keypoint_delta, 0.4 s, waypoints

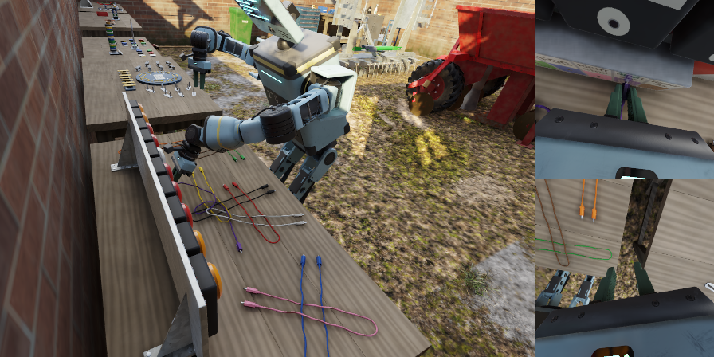R -300 459 1424, -6 100 -6, -80 -1 60, 32. L -301 644 853, -48 84 -26, -47 0 88, 12. Base. Camera 686, 5 57 82, 100 -9 0

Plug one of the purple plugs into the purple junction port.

R498501499501499501501499501 L491501495503497489492497509 B500500500
